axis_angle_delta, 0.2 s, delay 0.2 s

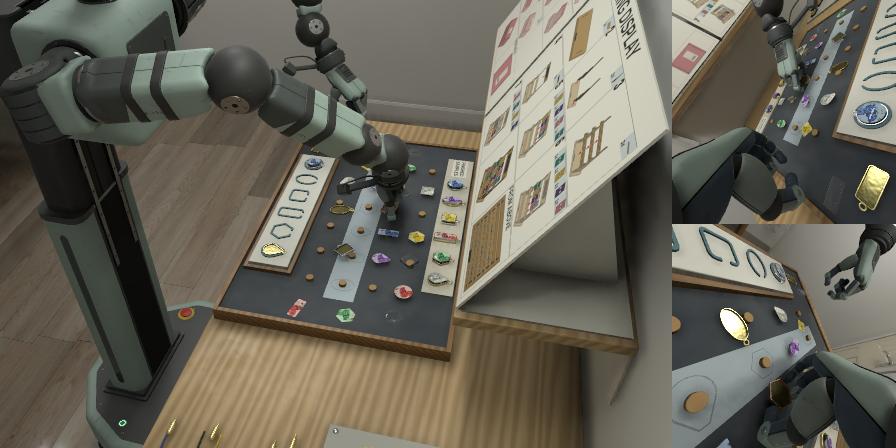R 542 43 22, 18 -4 -98, -26 96 -9, 23, tips 14 15 91, 14 64 92, 5 36 62, -9 34 55. L 409 248 83, 0 1 -100, -92 38 0, 7, tips 15 -25 91, 15 -54 92, 5 -36 63, -8 -34 55. Base. Camera 705 -895 805, -21 73 -65, 97 26 -3

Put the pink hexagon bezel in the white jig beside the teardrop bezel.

right position: 0.0 0.0 0.0; rotation: 0.00 -1.00 0.04 0.1; gripper: 1.6; thumb: 0.0 0.5 0.0; index: 0.0 -0.5 0.0; middle: 0.0 0.0 0.0; ring: 0.0 0.0 0.0
left position: 0.0 0.0 0.0; gripper: 0.8; thumb: 0.0 0.1 0.0; index: 0.0 0.0 0.0; middle: 0.0 0.0 0.0; ring: 0.0 0.0 0.0
base: 0.0 0.0 0.0
